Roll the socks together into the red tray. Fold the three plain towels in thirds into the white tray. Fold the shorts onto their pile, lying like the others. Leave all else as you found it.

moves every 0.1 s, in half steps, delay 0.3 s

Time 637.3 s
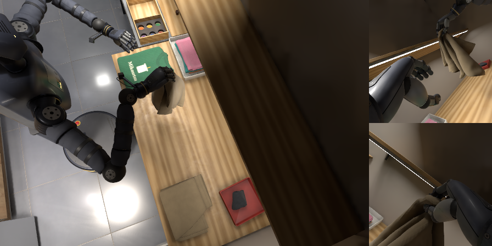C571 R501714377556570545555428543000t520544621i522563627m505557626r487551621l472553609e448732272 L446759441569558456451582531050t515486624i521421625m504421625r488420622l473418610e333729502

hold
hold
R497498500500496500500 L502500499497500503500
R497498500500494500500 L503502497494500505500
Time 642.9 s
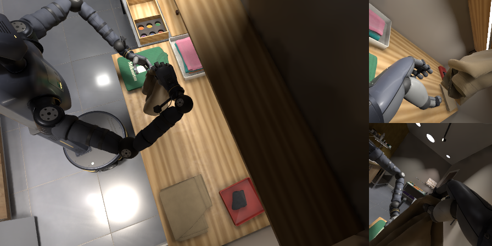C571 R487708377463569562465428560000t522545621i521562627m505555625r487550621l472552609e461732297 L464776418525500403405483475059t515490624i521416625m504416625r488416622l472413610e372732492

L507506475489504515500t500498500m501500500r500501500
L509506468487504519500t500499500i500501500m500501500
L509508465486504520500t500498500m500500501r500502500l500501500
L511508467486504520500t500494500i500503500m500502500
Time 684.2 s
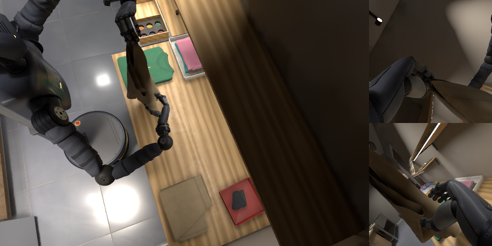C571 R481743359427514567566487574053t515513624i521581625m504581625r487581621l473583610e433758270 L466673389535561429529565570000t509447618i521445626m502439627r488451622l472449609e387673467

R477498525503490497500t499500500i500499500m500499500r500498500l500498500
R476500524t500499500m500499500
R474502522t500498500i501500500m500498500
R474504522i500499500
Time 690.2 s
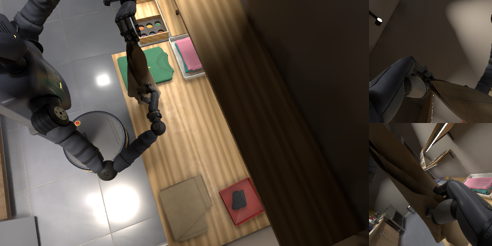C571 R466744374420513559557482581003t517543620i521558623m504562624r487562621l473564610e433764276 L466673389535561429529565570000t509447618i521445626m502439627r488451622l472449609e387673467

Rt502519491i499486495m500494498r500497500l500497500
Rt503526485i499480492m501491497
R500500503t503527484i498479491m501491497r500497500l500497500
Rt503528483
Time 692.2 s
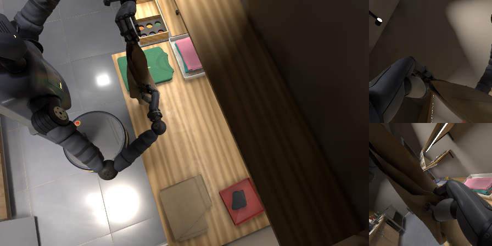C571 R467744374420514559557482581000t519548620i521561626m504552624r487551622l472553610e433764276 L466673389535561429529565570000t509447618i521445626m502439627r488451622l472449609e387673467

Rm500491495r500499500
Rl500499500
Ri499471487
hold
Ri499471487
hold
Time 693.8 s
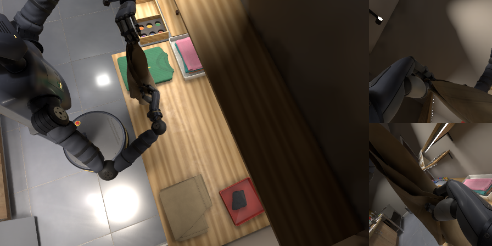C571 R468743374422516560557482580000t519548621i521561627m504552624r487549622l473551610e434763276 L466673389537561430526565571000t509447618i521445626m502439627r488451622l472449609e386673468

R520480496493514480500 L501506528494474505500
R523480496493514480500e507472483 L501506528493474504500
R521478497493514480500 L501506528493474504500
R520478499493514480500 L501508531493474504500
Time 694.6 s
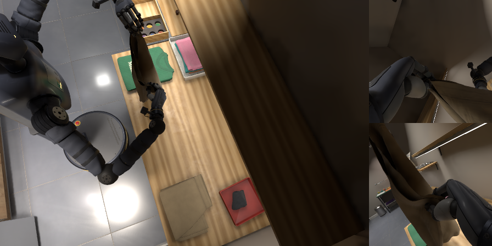C571 R478736373442542570565472570000t519548621i521561627m504552624r487549622l473551610e437753271 L468676402557558441497573568000t509447618i521445626m502439627r488451622l472449609e372674481

R515478502493516480500 L498512528494474505500
R514476504493516480500 L498512528494474505500
R512478505493514480500 L498512528493474504500
R512478505493514480500 L498514528493474504500
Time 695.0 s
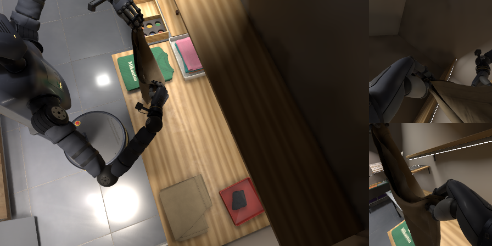C571 R482732373457553573567465565000t519549621i521561627m504552624r487549622l473551610e438748268 L468678408565557450481576562000t509447618i521445626m502439627r488451622l472449609e365675486

R514476504493514480500 L498516528494474505500
R514476504493514480500 L498518528494474505500
R511476504493514480500 L498518528494474505500
R510476505493514480500 L498520528494474505500
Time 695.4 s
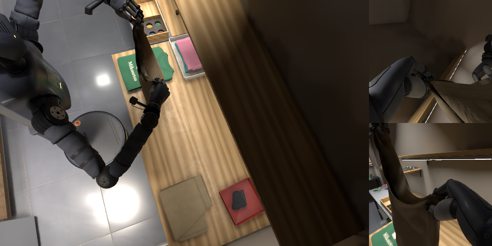C571 R485728374472562574568459560000t519549621i521561627m504552624r487549622l473551610e439743267 L468681414572557459469578554000t509447618i521445625m502439628r488451622l472449609e360677489

R512476505494514478500 L497520527494474502500
R511478506493514480500 L497520527494474502500
R511478506493514480500 L498520528494474505500
R508478506493514480500 L498520528494474505500
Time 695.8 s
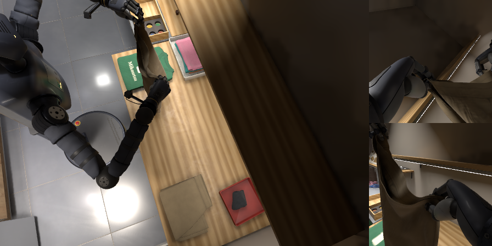C571 R489723375492569572567451555000t519549621i521561627m504552624r487549622l473551610e441739266 L468686421576558472455579542000t509447618i521446625m502439628r488451622l472449609e356680492

R508478506493514480500 L498522525494474505500
R508476506493514480500 L498522525493474504500
R508478509493514480500 L498522525493474504500
R506478510493514480500 L497524527494474505500
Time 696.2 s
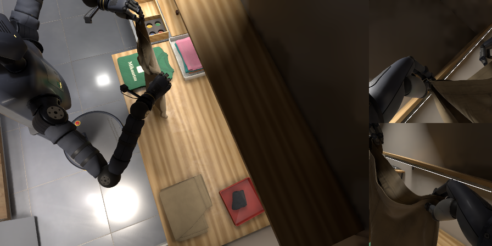C571 R492719377508572569565444551000t519549621i521561627m504552624r487549622l473551610e443737267 L468690427579559483447579530000t509447618i521446625m502439628r488451622l472449609e355684494

R506476510493514480500 L497524527494474505500
R505476512493514480500 L498526525494474505500
R503478513493514480500 L498526525494474505500
R503478513493514480500 L498526525494474505500
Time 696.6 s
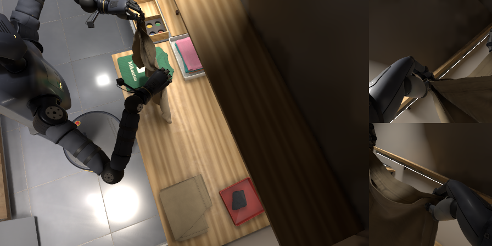C571 R495714378528573562561436547000t519549621i521561627m504552624r487549622l473551610e446737271 L468695434579562497439578513000t509447618i521446625m502439628r488451622l472449609e356686495

R503478513494514481500 L498524523494476505500
R502480511495512483500 L497522521495480504500
R502486509495508486500 L498518515497484503500e509496495
R500490506495506491500 L498512510497488503500
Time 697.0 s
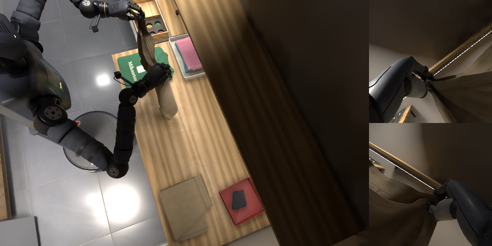C571 R496710380543571556556430545000t519549621i521561627m504552624r487549622l473551610e450738278 L467701440576564507436577499000t509447618i521446625m502439628r488451622l472449609e358687495

L498504504
R500496500 L498500501500498500500
R500498500502500499500
hold
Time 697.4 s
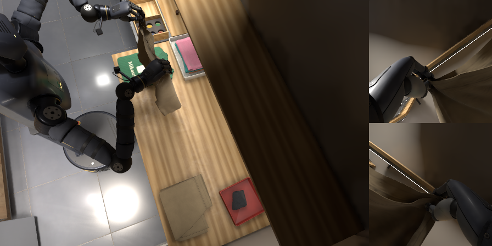C571 R498706383556567549551426544000t519549621i521561627m504551624r487549622l473551610e453739283 L467706444573567516435574486000t509447618i521446625m502439628r488451622l472449609e361687494

hold
hold
hold
hold
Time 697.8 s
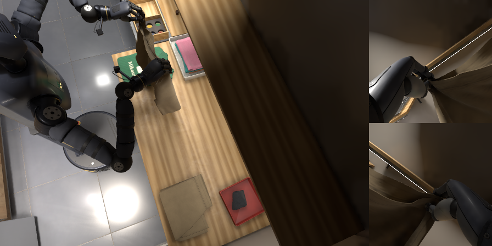C571 R498706383557567549550425543000t519549621i521561627m504551624r487549622l473551610e453739283 L467706445573567516435574485000t509447618i521446625m502439628r488451622l472449609e361687494

hold
hold
hold
hold
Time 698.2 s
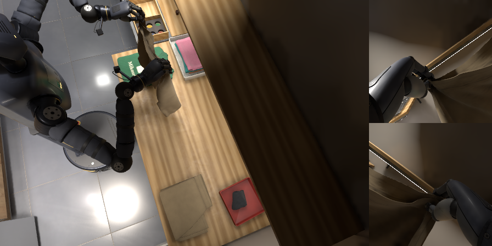C571 R498706383557567549550425543000t519549621i521561627m504551624r487549622l473551610e453739283 L467706444573567516435574486000t509447618i521446625m502439628r488451622l472449609e361687494

hold
hold
hold
hold
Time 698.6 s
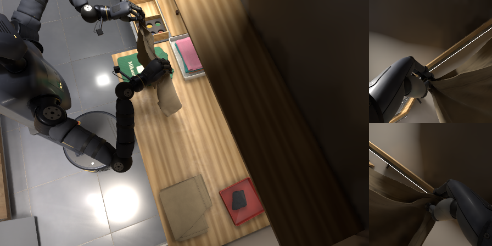C571 R498706383557567549551425543000t519549621i521561627m504551624r487549622l473551610e453739283 L467706444573567516435574486000t509447618i521446625m502439628r488451622l472449609e361687494

hold
hold
hold
hold
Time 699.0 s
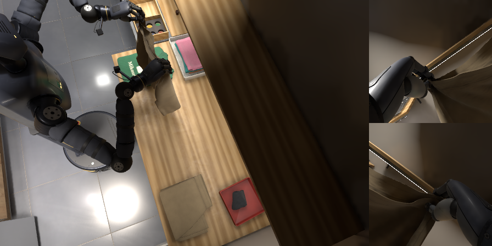C571 R498706383557567549551425543000t519549621i521561627m504551624r487549622l473551610e453739283 L467706444573567516435574486000t509447618i521446625m502439628r488451622l472449609e361687494

hold
hold
hold
hold
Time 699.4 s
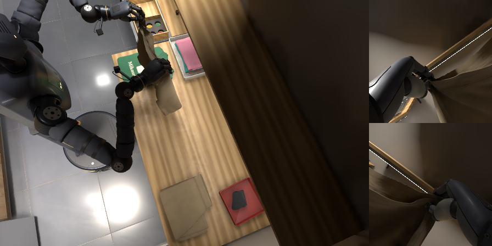C571 R498706383557567549551425543000t519549621i521561627m504551624r487549622l473551610e453739283 L467706444573567516435574486000t509447618i521446625m502439628r488451622l472449609e361687494

hold
B500500502
B499500507
B498500514
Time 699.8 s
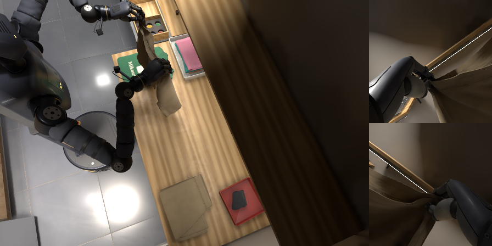C571 R498706383557567549551425543000t519549621i521561627m504551624r487549622l473551610e453739283 L467706444573567516435574486000t509447618i521446625m502439628r488451622l472449609e361687494

B497500523
L497498503 B496500531
R497498503 B495500538
R497498503 L497498503 B495500544
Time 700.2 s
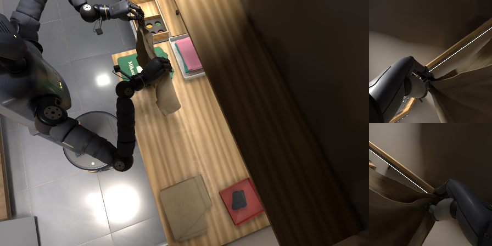C571 R497706385556567550550425544000t519549621i521561627m504551624r487549622l473551610e454739285 L465706446572567518435574484000t509447618i521446625m502439628r488451622l472449609e358687494

L496498501500498500500 B494500550
B493500556
R496498501 B492500562
R496498501 B491499567
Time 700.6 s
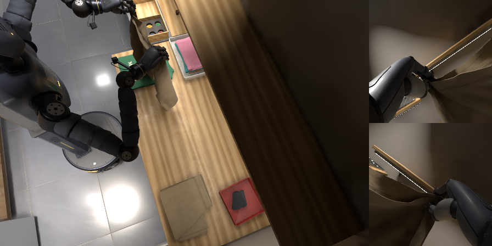C571 R492706401550567556545425549000t519549621i521561627m504551624r487549622l473551610e460739297 L453706459570567525437574477000t508447618i521446625m502439628r488451622l472449609e342687494

L496498501i498522489 B490499572
B490499575
B490499578
R499498498 B490499581
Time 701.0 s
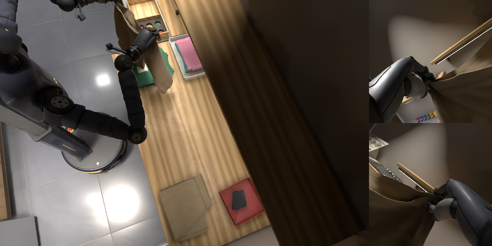C571 R480706426539567564535425557000t519549621i521561627m504551624r487549622l473551610e468739318 L431706475564567538442574466000t508447618i521446625m502439628r488451622l472449609e315687490

B489499583
B489499584
B489499584
B489499584
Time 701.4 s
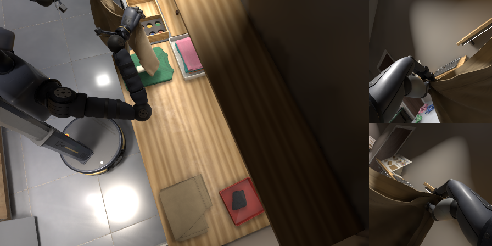C571 R457706454523567571521425563000t519549620i521561627m504551624r487549622l473551610e471739346 L399706491553567552452574453000t509447618i522447625m503439628r488451622l472449609e283687477

B489499583
B490499582
B490499579
B490499576
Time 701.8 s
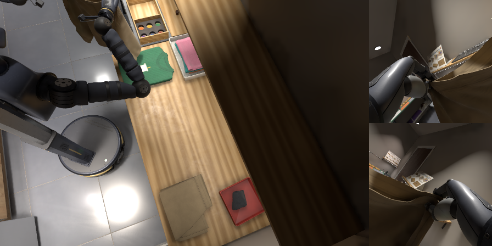C571 R427706478505567574504425566000t519549620i521561627m504551623r487549622l473551610e467739376 L361706498539567564465574443000t509447618i522447625m503439628r488451622l472449609e252687456

B491499572
B492499567
B492499562
B492499557
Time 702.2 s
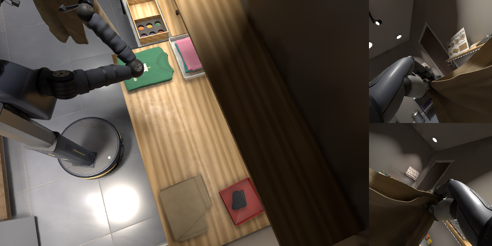C571 R393706492487567573488425566000t519549620i521561627m504551623r487549622l473551610e457739403 L324706496522567571480574436000t509447618i522448625m503439628r488451622l472449609e229687429

B493499552
R503498497 L502498499 B495499545
B496499538
L504500502 B496499531
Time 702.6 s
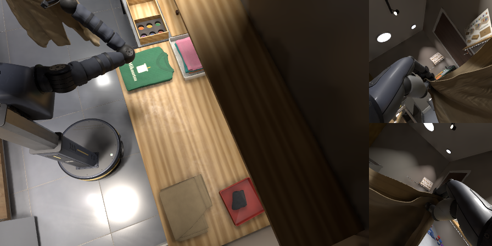C571 R365706497473567570476425562000t519549620i521561627m504551623r487549622l473551610e444739422 L296706488508567574492574434000t509447618i522448625m503439628r488451622l472449609e215687404

R503500500 B497499524
B498499516
R504498499 B499500509
L503498500 B496500503
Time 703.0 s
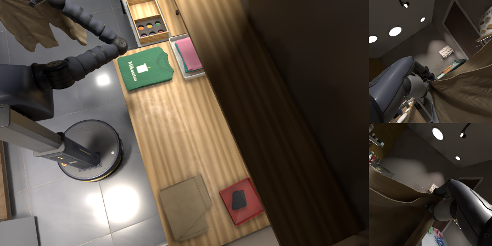C571 R347706498465567566469425559000t519549620i521561627m504550623r487549622l473551610e434739433 L280706481499567574500574433000t509447618i522448625m503439628r488451622l472449609e209687388

R503500500 B488500500
B475500499
B462500497
B451500496
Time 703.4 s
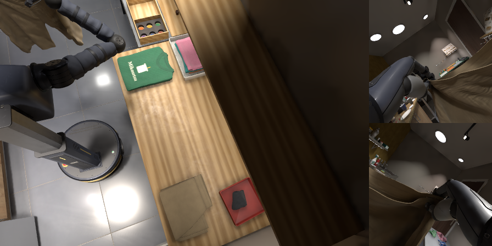C571 R342706497463567565467425558000t519549620i521561627m504550623r487549622l473551610e432739435 L276706478497567574503574433000t509447618i522448625m503439628r488451622l472449609e208687383

B443500496
B439500497
B438500497
L498502501 B439500498
